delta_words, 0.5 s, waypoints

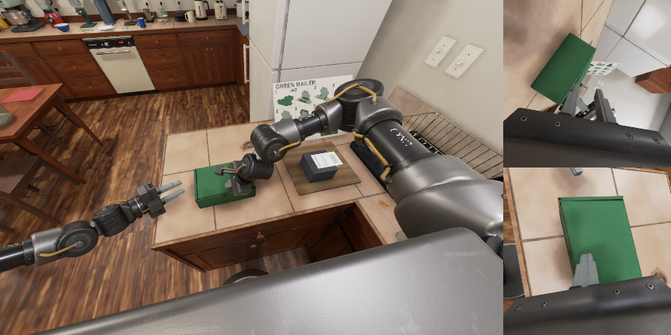R -88 545 339, -49 84 23, -21 -37 90, 0. L -267 534 322, 72 20 66, -6 -94 35, 28. Head -12 52. Camera 644, 0 79 61, 100 0 0

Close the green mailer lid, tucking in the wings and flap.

R down 12 tipaway 0 L right 0 tipaway 0
